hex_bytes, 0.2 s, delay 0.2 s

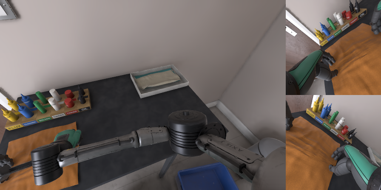R -259 496 173, -5 100 0, -35 -2 94, 26, tips 14 34 124, 21 76 125, 4 74 126, -10 42 60, -22 40 55. L -446 496 95, 4 100 5, 36 3 -93, 24, tips 15 -34 124, 21 -75 126, 4 -72 126, -10 -40 66, -21 -39 60. Base. Head -9 41. Camera 512, 1 74 68, 100 -2 0

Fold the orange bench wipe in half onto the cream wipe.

800800800800800800C1C8008008008008008008008008008008008008008008008008008008087FE7FEC27800800800800800800800800800800800800800800800800800800800800
